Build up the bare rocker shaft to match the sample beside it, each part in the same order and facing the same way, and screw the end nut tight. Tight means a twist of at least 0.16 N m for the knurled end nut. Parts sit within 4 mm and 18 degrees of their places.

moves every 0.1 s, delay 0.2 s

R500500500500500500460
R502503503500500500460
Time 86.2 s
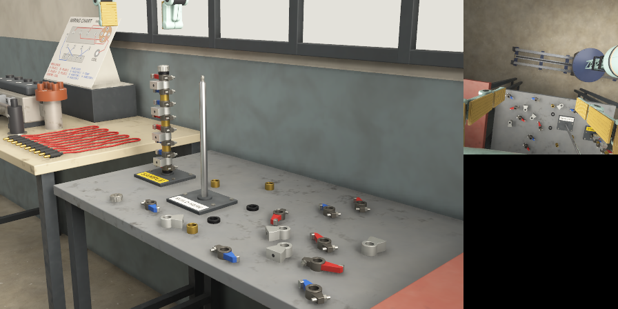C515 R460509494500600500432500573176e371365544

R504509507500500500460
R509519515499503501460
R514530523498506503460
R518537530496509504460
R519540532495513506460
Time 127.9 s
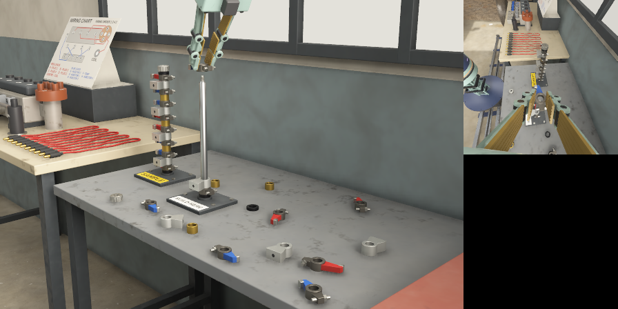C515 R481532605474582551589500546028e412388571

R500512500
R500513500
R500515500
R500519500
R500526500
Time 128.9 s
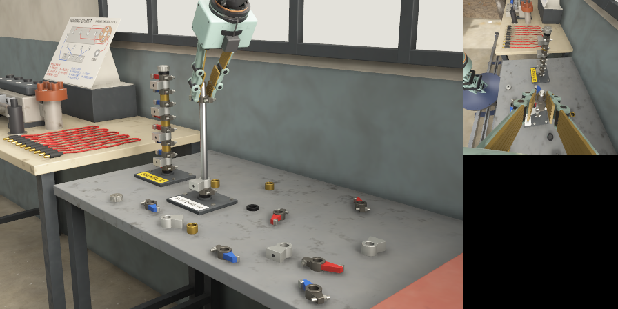C515 R481557605473581551589500546028e426402569

R500546500
R500545500
R500545500
R500544500
R500542500
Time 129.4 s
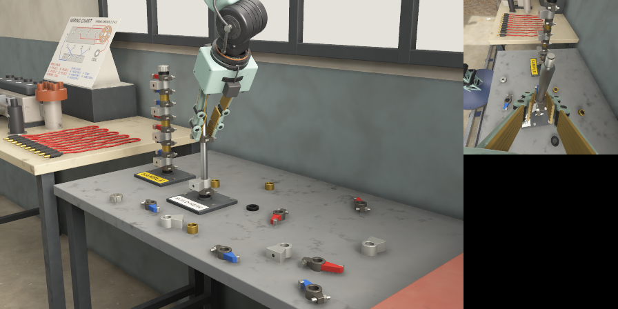C515 R481582605473581552589500546028e438418568

R500534500
R500525500
R500516500
R500508500
R500503500
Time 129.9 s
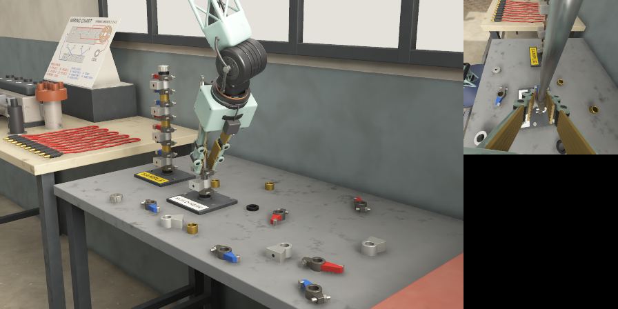C515 R481600605473582551589500546028e445429567

hold
hold
R500501500500500500525
hold
hold
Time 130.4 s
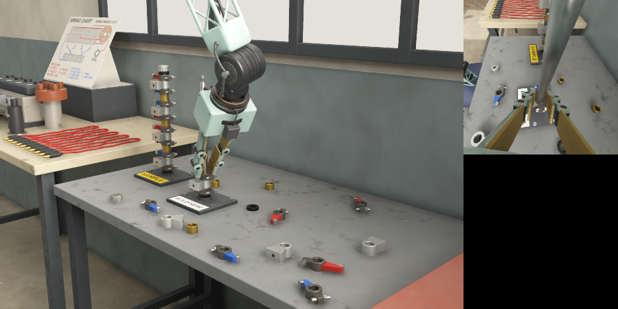C515 R481602605474582551589500546028e446430567

hold
hold
hold
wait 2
R501494499
R502488497
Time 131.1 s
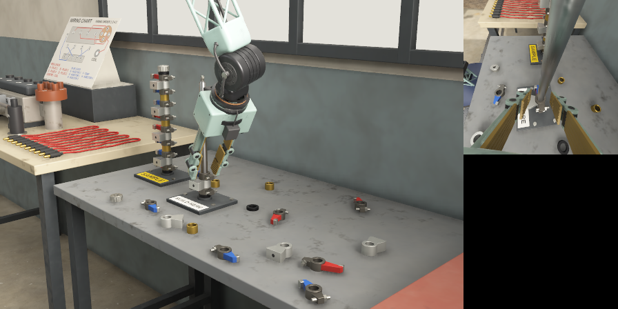C515 R481603605474582551589500546053e446430567

R503483492
R506482487500500500488
R511482478
R518485472
R531493478
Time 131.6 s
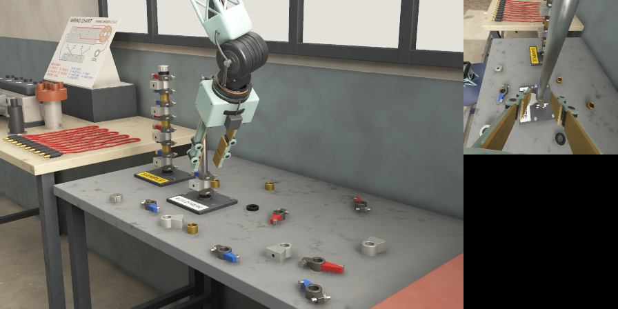C515 R484594599474582551589499546049e442425564

R541500492
R546505509
R545507521
R544509529
R542511532
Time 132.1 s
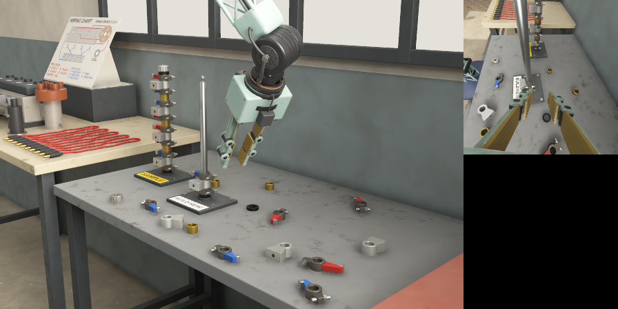C515 R502593596473582551589501546041e447433562

R539513534
R537516536
R531519535
R524521533501502498500
R514521528
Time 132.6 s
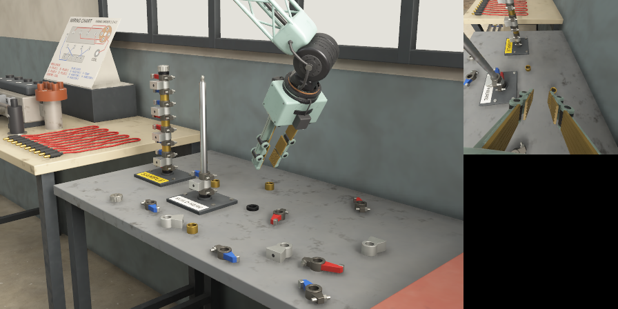C515 R525600615472582549588502547041e458456576

R507520521
R502514514
R499510508
R499504503
hold
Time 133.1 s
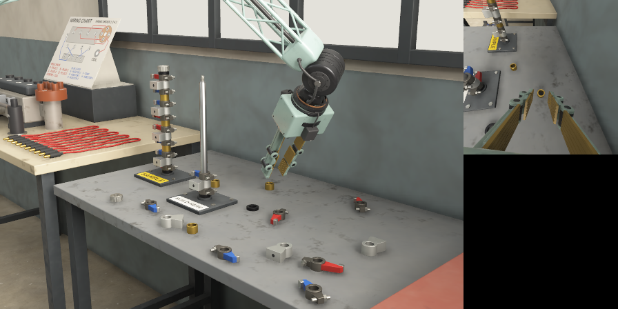C515 R528609625473582550589501546041e460464581

hold
R499505503
R497510507
R495517511
R494520513
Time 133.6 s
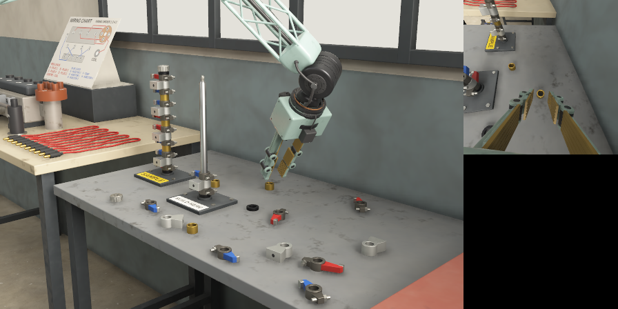C515 R528610626474582551589500546041e460464582

R495518511
R496511507
hold
hold
R500500500
